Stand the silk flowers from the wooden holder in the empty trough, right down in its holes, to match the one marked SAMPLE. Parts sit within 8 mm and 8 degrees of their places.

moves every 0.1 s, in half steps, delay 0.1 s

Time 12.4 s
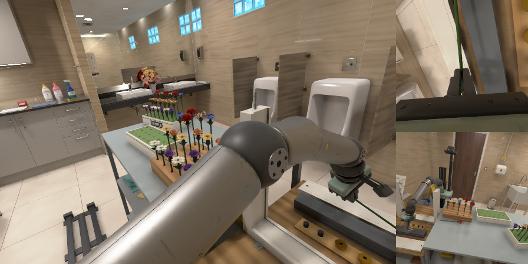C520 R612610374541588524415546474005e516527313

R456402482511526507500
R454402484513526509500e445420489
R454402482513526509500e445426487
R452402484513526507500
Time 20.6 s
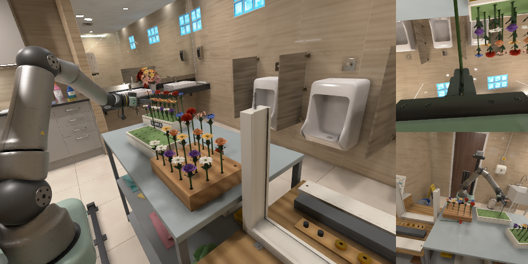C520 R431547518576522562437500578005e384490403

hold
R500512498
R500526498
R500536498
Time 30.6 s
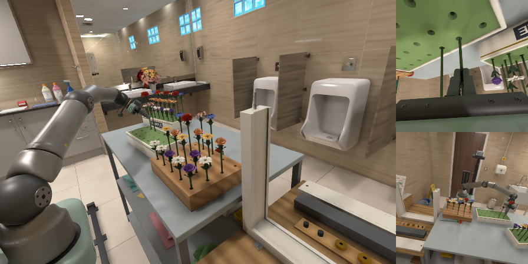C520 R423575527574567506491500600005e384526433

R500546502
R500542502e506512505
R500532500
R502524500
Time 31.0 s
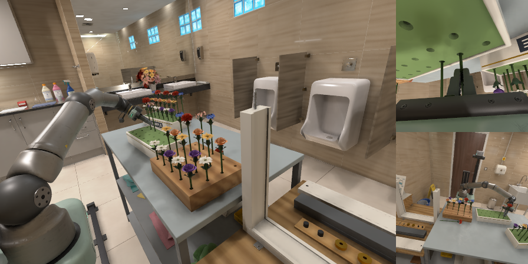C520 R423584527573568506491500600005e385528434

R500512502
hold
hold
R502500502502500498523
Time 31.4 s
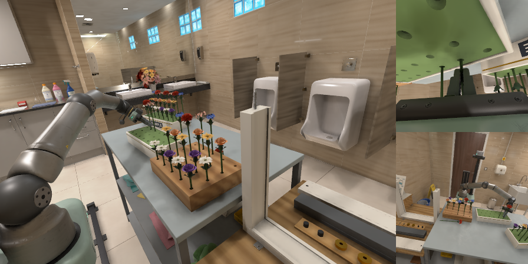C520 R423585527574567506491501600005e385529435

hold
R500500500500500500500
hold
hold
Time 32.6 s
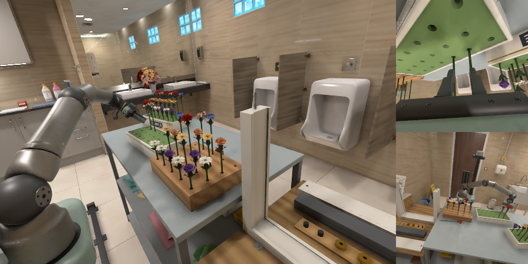C520 R416573517574568498504500600028e381519429

R526456405498536504500
R546464402498538504500
R556472403500536504500
R564478406500536502500
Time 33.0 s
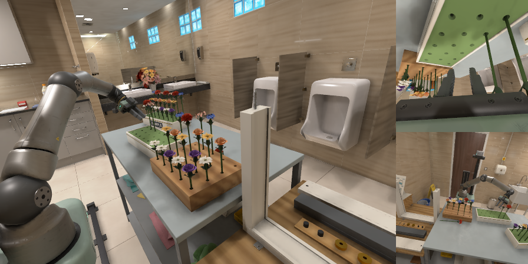C520 R424565496568570479530500595028e386505420

R569482410500536502500e541460462
R571492414500534502500
R575498415500536502500
R576506421498538502500
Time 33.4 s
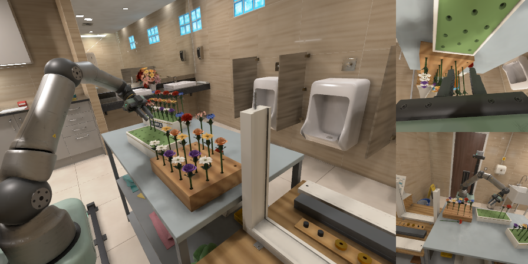C520 R439562476559571462555500584028e394498412

R578516429498538500500
R579530437498536498500
R580540447498536498500
R580548455498538496500
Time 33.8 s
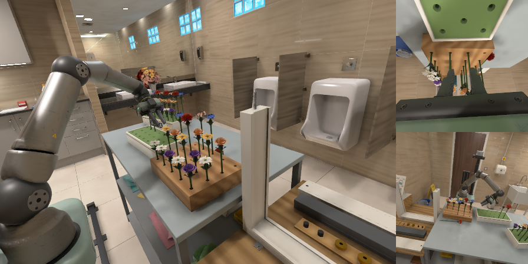C520 R457568462546570446576500565028e403499412

R577556461496536496500
R571558466496532498500
R563552467496526498500
R543544466498516498500
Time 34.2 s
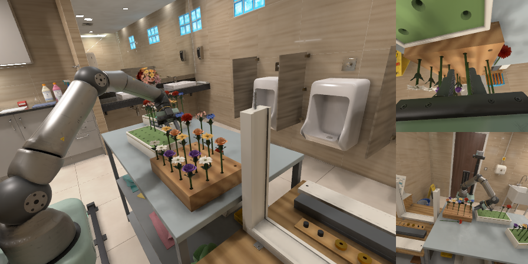C520 R473580453532567433590500544028e414509418

R525536468
R516528471
R510522477500500500500
R505512488
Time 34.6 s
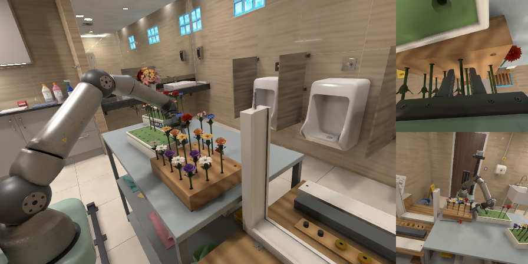C520 R477587447531567432591500541028e416509417

hold
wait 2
R500500500500500500472
hold
hold
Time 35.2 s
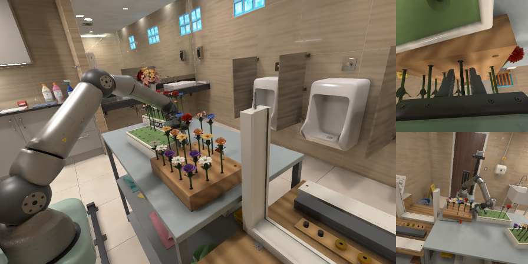C520 R477587446531567432591500541008e416509417

hold
hold
hold
R500486502e505494492
R500470502
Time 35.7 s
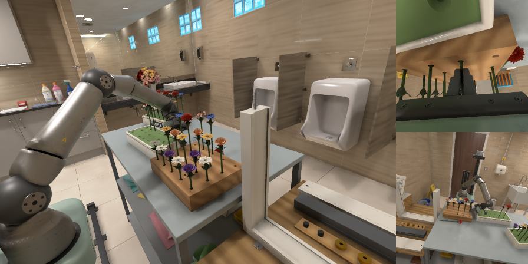C520 R477587446531567432591500541005e417509416

R502458500
R500452500
R500446500
R498444502
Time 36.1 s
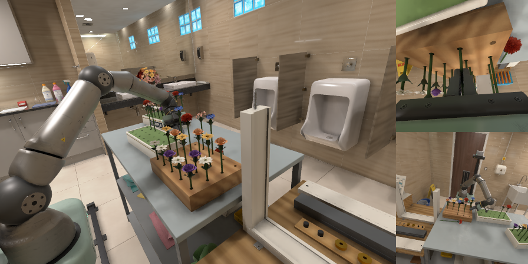C520 R477578446531567432591500541005e416505413

R487448513500492500500
R470454527500484500500
R449460540500474500500
R434468552500466500500
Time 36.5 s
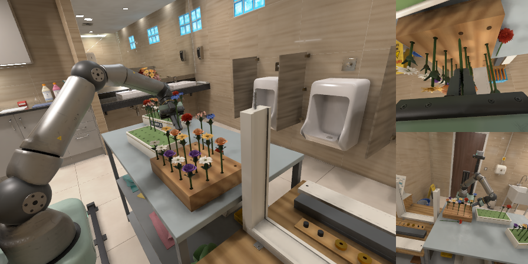C520 R473567451536567436587500549005e410501411

R427474560502464502500
R427480564502464502500
R427484566500464500500
R426486571500464500500
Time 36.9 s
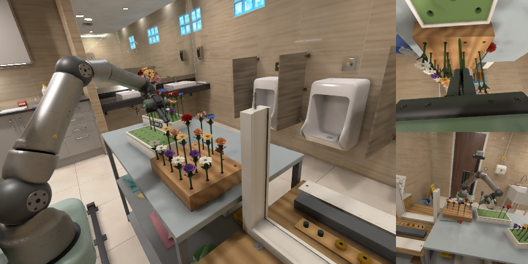C520 R457561464552568448570500571005e400498411

R424488575500464500500
R424490575500464500500
R424490577500464500500
R424492577500464500500e473516516
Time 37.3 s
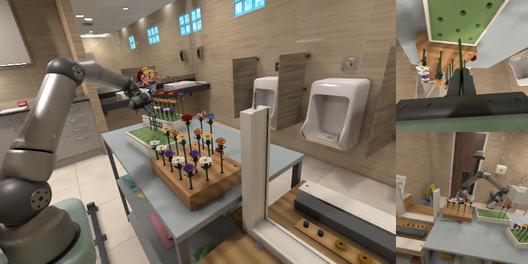C520 R440558481564568465548500588005e392500414

R424494579500464500500
R428496578502464500500
R435500582502462500500
R441502581500462500500
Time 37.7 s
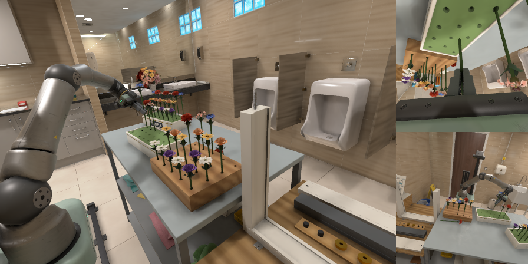C520 R424557499571568484522500598005e385505419

R451508582500464500500
R461512586502464498500
R477520586502462498500
R491528587500462498500
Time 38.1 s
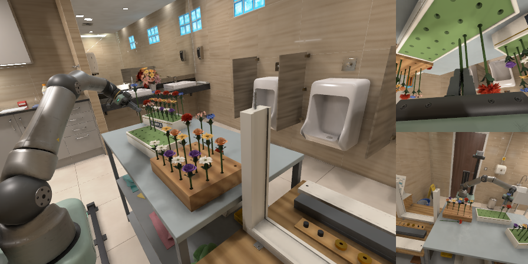C520 R413559518573568505494500600005e381514426

R503536588500464500500
R509542584502466498500
R509540559502476498500
R507534532502486500500
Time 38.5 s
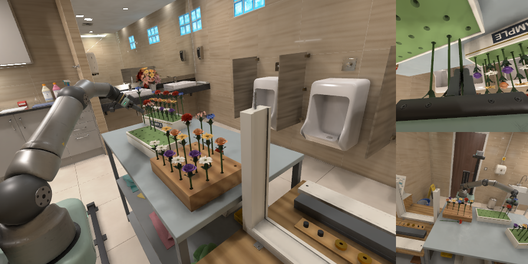C520 R414567536571567523468501595005e382525433

R505518514
hold
hold
hold
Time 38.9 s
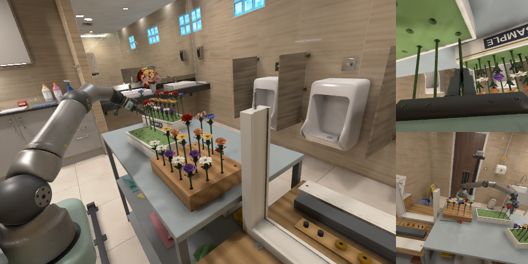C520 R414571538569567526465500594005e383526433

R500512500
R498526498
R498538498
R500542500
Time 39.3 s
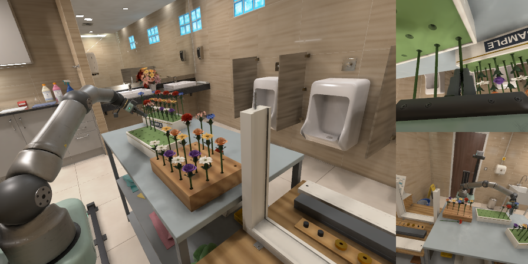C520 R414575538570567526465500594005e382526433

R502546502
R502544502
R500532500
R500524502
